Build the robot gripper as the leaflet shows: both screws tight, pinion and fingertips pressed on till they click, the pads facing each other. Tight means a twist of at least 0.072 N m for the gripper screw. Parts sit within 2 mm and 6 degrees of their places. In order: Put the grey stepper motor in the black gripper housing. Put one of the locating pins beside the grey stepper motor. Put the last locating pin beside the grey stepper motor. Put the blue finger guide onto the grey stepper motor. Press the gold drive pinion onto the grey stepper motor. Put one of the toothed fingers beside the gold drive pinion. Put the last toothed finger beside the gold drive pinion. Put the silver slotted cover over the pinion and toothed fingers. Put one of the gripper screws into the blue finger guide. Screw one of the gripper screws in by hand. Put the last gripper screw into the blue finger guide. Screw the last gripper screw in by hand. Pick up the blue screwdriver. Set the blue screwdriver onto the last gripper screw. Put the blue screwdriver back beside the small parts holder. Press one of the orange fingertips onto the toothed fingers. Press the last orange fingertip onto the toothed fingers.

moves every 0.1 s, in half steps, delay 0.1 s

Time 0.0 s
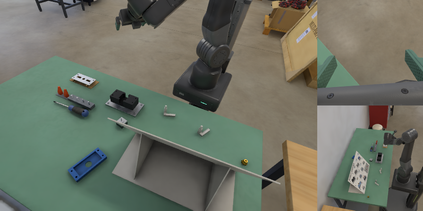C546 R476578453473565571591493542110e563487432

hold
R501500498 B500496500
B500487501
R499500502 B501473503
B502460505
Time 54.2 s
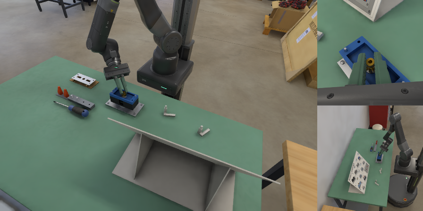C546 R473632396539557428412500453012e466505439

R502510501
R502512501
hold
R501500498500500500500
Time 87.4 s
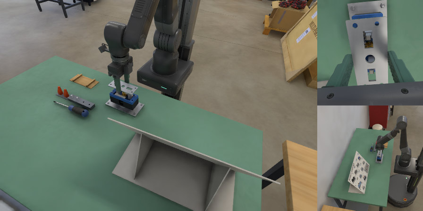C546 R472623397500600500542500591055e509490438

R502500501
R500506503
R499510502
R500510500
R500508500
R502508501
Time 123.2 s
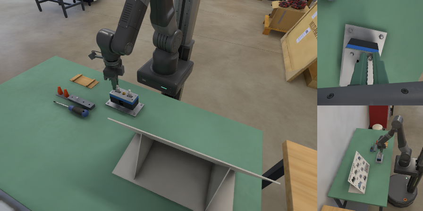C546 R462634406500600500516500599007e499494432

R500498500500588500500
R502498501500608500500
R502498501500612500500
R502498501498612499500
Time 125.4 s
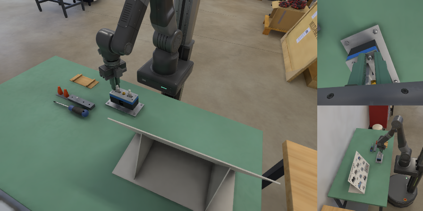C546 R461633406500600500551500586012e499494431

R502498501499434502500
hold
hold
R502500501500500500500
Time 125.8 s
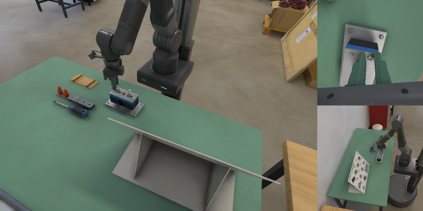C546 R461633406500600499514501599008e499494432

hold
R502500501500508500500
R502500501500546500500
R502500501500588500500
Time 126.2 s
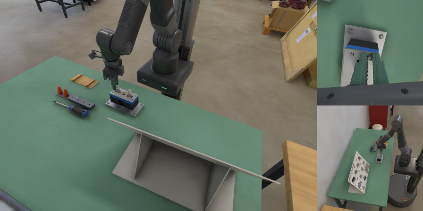C546 R461633406500600499528501596007e499494432

R502500501500608500500
R502500501500612500500
R502500501500612500500
R502500501498612499500
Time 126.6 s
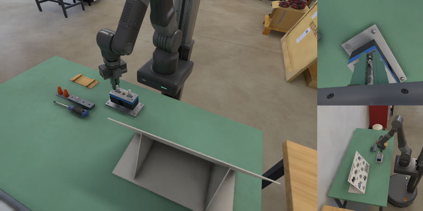C546 R462633406499600500589501545007e499494432

R502500501498612499500
R502500501498604499510
R502500501501564498505
R502500501501524498500
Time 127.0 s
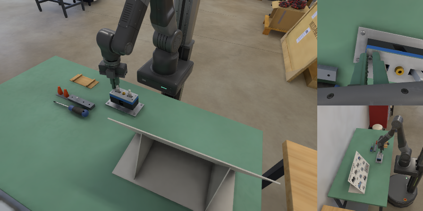C546 R462633406500600500597500477011e499494432

R500500500500504500500
hold
hold
R502500501500492500500
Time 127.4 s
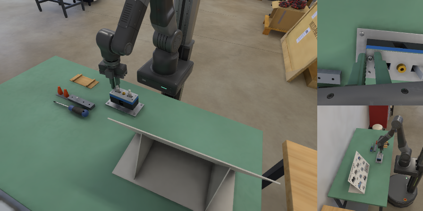C546 R461634406500600500597500476012e499494431

R502500501500454500500
R502498501500412500500
R500498500500392500500
R500498500500388500500
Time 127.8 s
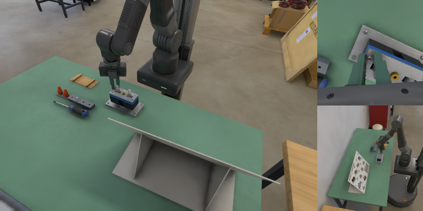C546 R462634406500600500596500529012e499494431

R502500501500388500500
R502500501500388500500
R502500501499388502500
R500498500499396502487
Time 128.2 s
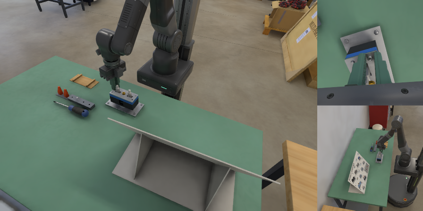C546 R462634406500600500542500591012e499494431

R500498500500434500500
R500500500500476500500
R502500501
hold
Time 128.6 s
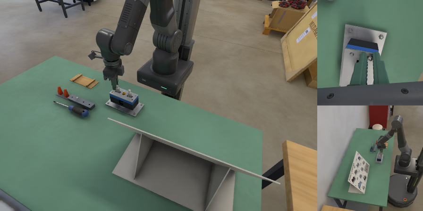C546 R461634406500600499514501599007e499494432

hold
R502498501500508500500
R502498501500546500500
R502498501500588500500
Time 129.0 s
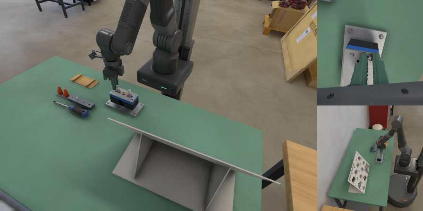C546 R461634406500600499528501596007e499494432

R502498501500608500500
R502498501500612500500
R502498501498612499500
R502498501498612499500
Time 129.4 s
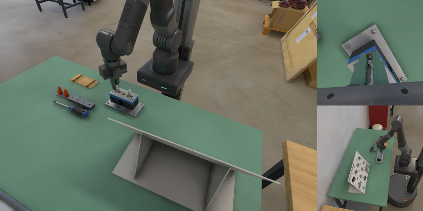C546 R461634406499600500589501545007e499494432

R502498501500612500500
R502498501501604498510
R502498501500564500505
R502498501500524500500
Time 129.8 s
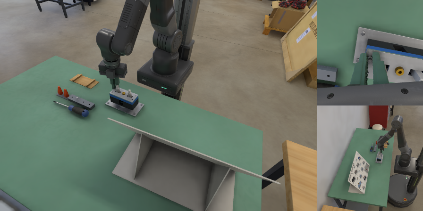C546 R462634406499600500597501477007e499494431

hold
hold
R500500500
hold
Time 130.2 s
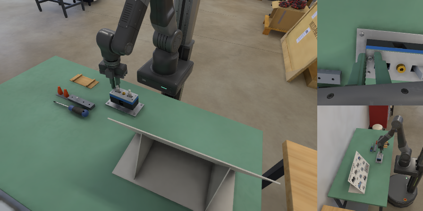C546 R462634406500600500597500475012e499494431

hold
hold
R502498501500452500500
R502498501500406500500
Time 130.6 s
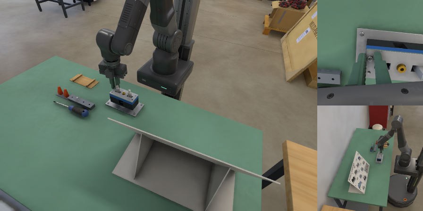C546 R462634406500600500599500489012e499494431

R502500501500390500500
R502500501500390500500
R500500500500388500500
R500498500500388500500
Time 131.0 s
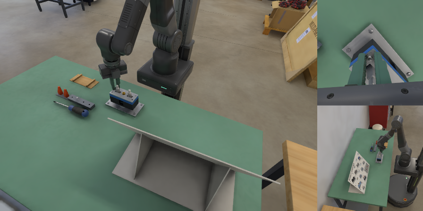C546 R462634406500600500575500566012e499494431

R500500500500388500500
R502500501499396502487
R502500501499434502500
R502498501500476500500
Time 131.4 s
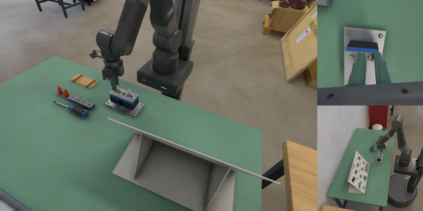C546 R462634406499600500515501599009e499494431

hold
R500498500500508500500
R500498500500548500500
R500498500500590500500
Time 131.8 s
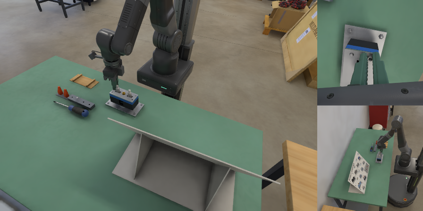C546 R462634406500600500528500596007e499494431

R502498501500608500500
R502498501500610500500
R502498501500612500500
R502498501500612500500
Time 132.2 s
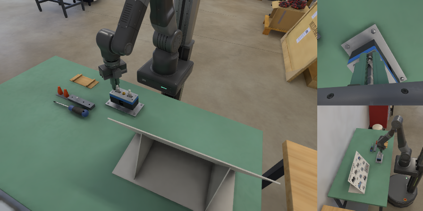C546 R462634406500600500589500545007e499494431

R502498501500612500500
R502498501500604500510
R502498501500564500505
R502498501500524500500
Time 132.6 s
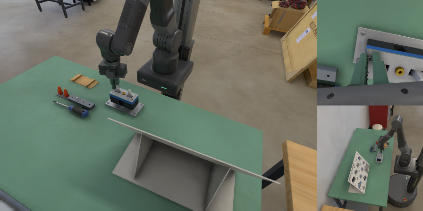C546 R462634406500600500597500478007e499494431

hold
hold
hold
R500500500500492500500
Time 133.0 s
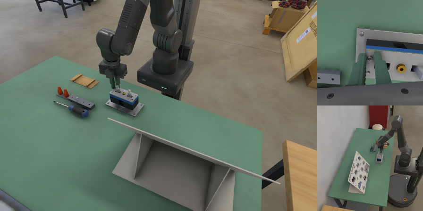C546 R462634406500600500597500475012e499494431

R500500500500452500500
R502500501500410500500
R502498501500392500500
R502498501500390500500
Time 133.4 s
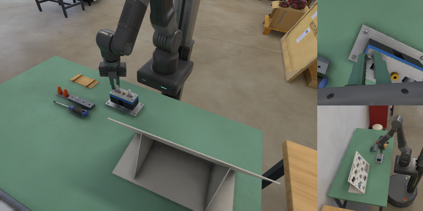C546 R462634406500600500595500530012e499494431

R500500500500388500500
R499500502500388500500
R500498503499388502500
R502498501499396502487
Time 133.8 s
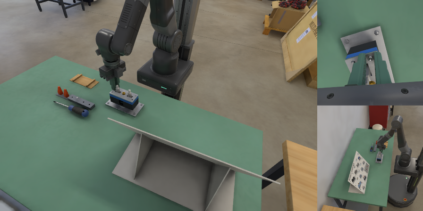C546 R461634406500600500542500591012e499494432

R502500501500434500500
R500500500
hold
hold
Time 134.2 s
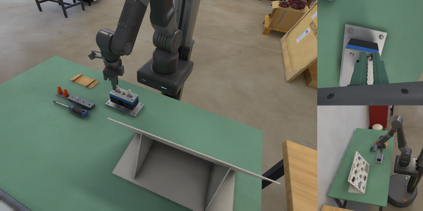C546 R461634406500600500514500599007e499494431

hold
R502498501500508500500
R502498501500546500500
R502498501500588500500
R502498501500608500500
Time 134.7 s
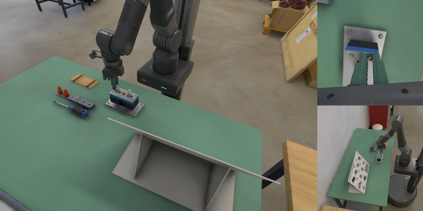C546 R461634406500600500537500593007e499494431

R502498501500612500500
R502498501500612500500
R502498501500612500500
R502498501500612500500
